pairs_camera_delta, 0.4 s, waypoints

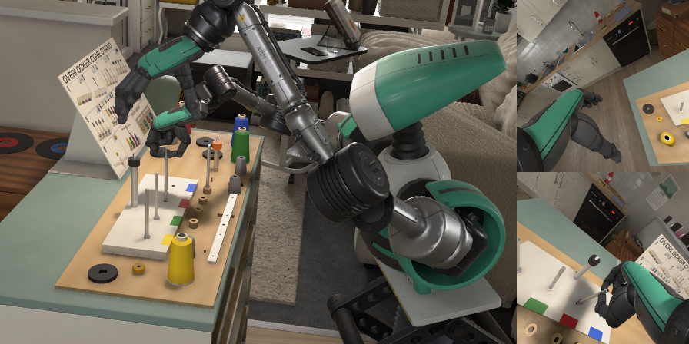R -213 -33 1496, -13 88 46, -98 -18 6, 0, tips 18 36 106, 19 54 108, 6 45 62, -10 43 56, -22 42 51. L -160 -96 1057, -8 90 43, 99 1 17, 96, tips 15 12 123, 21 -106 124, 4 -106 125, -13 -107 122, -28 -104 102. Base. Camera 1627, 8 -90 -43

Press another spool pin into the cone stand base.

R: position x=-1 y=+5 z=+2 grip=+1 thumb thumb_x=+2 thumb_y=+10 thumb_z=-5 index index_x=+3 index_y=-10 index_z=-6 middle middle_x=+0 middle_y=+0 middle_z=+1 ring ring_x=+0 ring_y=+0 ring_z=+0 little little_x=+0 little_y=+0 little_z=+0 | L: position x=+0 y=+0 z=+0 | base forward=+0 left=+0 turn_left=+0.0
